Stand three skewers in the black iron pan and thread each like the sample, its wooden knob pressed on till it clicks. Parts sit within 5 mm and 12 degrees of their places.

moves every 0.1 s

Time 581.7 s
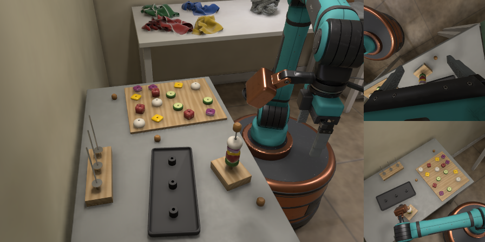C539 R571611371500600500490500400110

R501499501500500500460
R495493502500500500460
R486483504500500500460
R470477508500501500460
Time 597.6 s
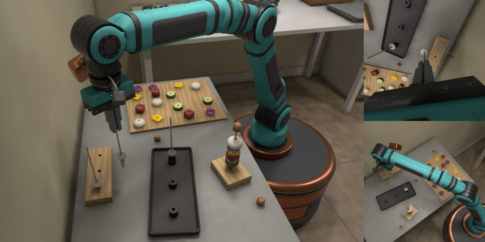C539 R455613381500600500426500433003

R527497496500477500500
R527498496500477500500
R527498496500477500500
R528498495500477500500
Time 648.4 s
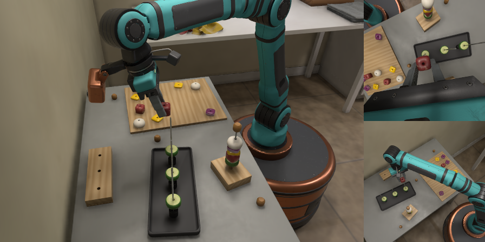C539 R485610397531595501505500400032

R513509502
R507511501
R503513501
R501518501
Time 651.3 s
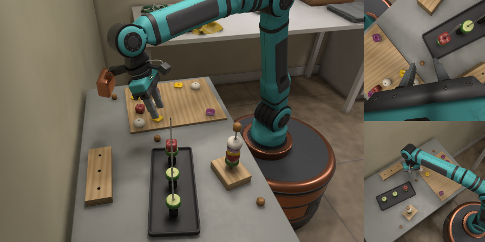C539 R478627420530595491475499403045

R493503553501524500500
R494505551501524500505
R495506550500524501500
R495508549500523501496
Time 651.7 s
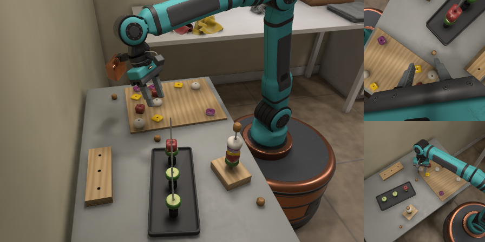C539 R476629435528595485452500413050

R495508548500523501500
R495509548501524500500
R495510549501524500500
R495511550501524500500
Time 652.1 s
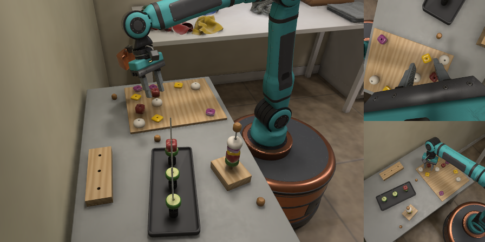C539 R474633453521595477427500432046

R495512552500524500500
R494513555500524501500
R494515559501523501500
R494518561501522500500
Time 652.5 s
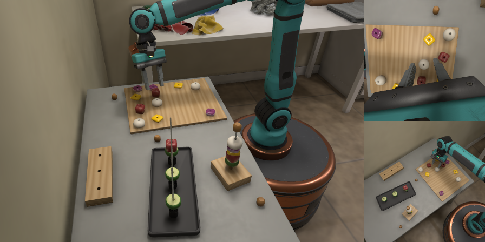C539 R471638472514595472411500455046

R494522562501519500500
R495524555500513500500
R497525543501507501500
R499521527
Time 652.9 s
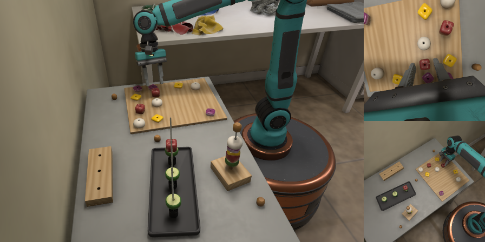C539 R469647489510595470405500469046

hold
R500505505
R500500501500500500500
hold
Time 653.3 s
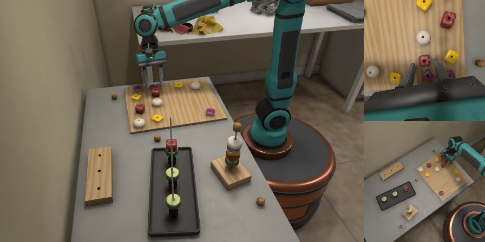C539 R469649491509595470405500469046

hold
R501508500500504500500
R502518500500508500500
R502524500500508500500
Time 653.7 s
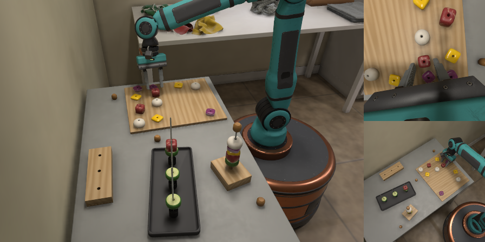C539 R469653491508595470403500474046

R502523500
R501515500
hold
hold
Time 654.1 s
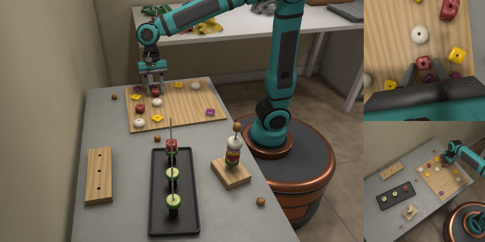C539 R469658491507595470403500477046

R501499501500500500480
hold
hold
R501499500
R501496500500500500494
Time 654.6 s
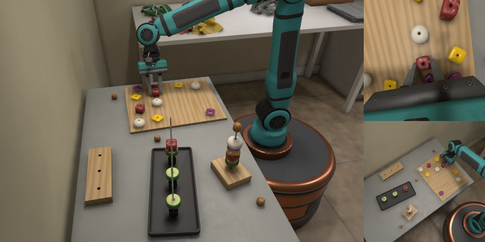C539 R469658491507595470403500477032

R501484499
R501468496
R503453488500498501500
R504445478500495501500
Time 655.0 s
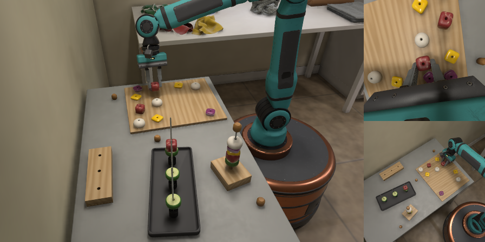C539 R470647489507595470403500476032

R505445466500490500500
R506449457500485499500
R507456449499481499500
R508462445499479500500
